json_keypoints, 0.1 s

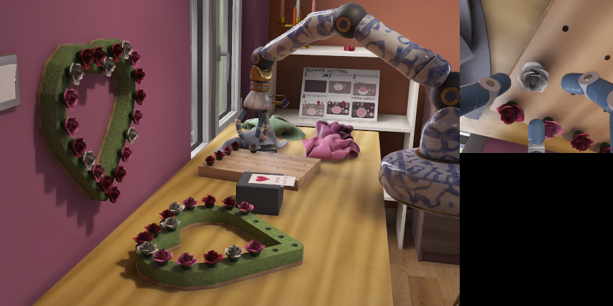R 624 -213 90, 8 3 -100, 16 99 4, 55, tips 0 -36 147, 31 18 147, -31 18 147. Base. Camera 300 1563 529, 21 -94 -27, -97 -23 1
{"arm": {"points": [614.1, -216.4, 209.7, 618.1, -250.0, 88.6, 629.9, -176.0, 91.7], "thumb": [0.0, -35.7, 146.6], "index": [30.5, 17.7, 146.6], "middle": [-30.8, 18.0, 146.7]}, "base": [0.0, 0.0, 0.000]}

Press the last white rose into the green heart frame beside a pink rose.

{"arm": {"points": [614.7, -218.1, 206.4, 619.2, -252.0, 85.4, 631.0, -178.2, 88.3], "thumb": [0.0, -35.3, 147.1], "index": [29.9, 17.2, 146.1], "middle": [-30.6, 17.5, 147.2]}, "base": [0.0, 0.1, 0.000]}
